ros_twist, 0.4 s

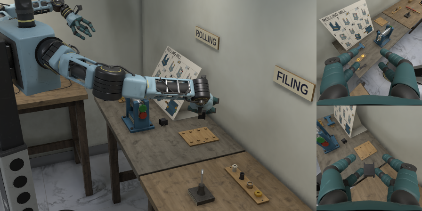R 514 -507 1059, 59 49 -64, 64 -77 0, 57, tips 19 -37 131, 19 37 131, -19 18 130, -19 -19 130. L 462 309 1190, 38 -66 -64, -87 -50 0, 47, tips 19 32 131, 19 -31 131, -19 -31 131, -19 31 131. Base. Camera -401 -1407 1681, 55 71 -44, 79 -61 0

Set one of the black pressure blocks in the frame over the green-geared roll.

right_twist: {linear: {x: -0.001, y: 0.000, z: 0.001}, angular: {x: 0.00, y: 0.00, z: 0.00}}
right_gripper: {position: 0.058}
right_thumb: {thumb_x: 0.000, thumb_y: 0.000, thumb_z: 0.000}
right_index: {index_x: 0.000, index_y: 0.000, index_z: 0.000}
right_middle: {middle_x: 0.000, middle_y: 0.000, middle_z: 0.000}
right_ring: {ring_x: 0.000, ring_y: 0.000, ring_z: 0.000}
left_twist: {linear: {x: -0.001, y: 0.000, z: 0.000}, angular: {x: 0.00, y: 0.00, z: 0.00}}
left_gripper: {position: 0.047}
left_thumb: {thumb_x: 0.000, thumb_y: 0.000, thumb_z: 0.000}
left_index: {index_x: 0.000, index_y: 0.000, index_z: 0.000}
left_middle: {middle_x: 0.000, middle_y: 0.000, middle_z: 0.000}
left_ring: {ring_x: 0.000, ring_y: 0.000, ring_z: 0.000}
cmd_vel: {linear: {x: -0.015, y: 0.041}, angular: {z: -0.600}}
